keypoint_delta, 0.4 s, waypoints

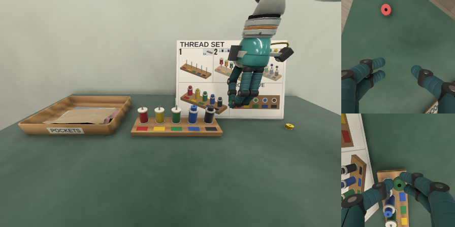R 180 138 291, -1 100 1, -3 1 -100, 11, tips 0 -15 145, 12 10 146, -12 16 146. L -456 160 81, 0 100 1, -44 -1 90, 41, tips 0 30 146, 12 -28 147, -12 -29 147. Base. Head 3 32. Camera 258, 0 53 85, 100 0 0

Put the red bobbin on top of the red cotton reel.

R432492522499501488501500510t500505498i500500500m500494498 L453517461493499501506499497t500499500i500500500m500501500 B500500500
